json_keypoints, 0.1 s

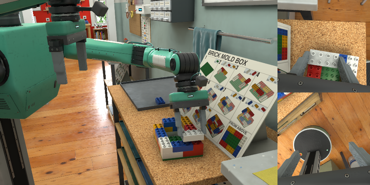R 382 -241 306, 0 0 -100, 0 -100 0, 110. L 673 -104 82, 12 -38 -92, -96 -29 0, 62. Base. Camera 649 -786 451, -18 92 -33, 98 18 -5
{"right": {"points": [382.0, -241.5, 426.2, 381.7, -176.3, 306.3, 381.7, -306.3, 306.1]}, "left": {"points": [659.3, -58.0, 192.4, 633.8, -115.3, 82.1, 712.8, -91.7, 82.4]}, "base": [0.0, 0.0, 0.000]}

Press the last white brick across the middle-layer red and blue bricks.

{"right": {"points": [382.1, -241.3, 426.2, 381.8, -176.2, 306.2, 381.8, -306.2, 306.1]}, "left": {"points": [658.2, -57.2, 183.1, 637.2, -113.3, 72.9, 707.0, -92.4, 73.1]}}
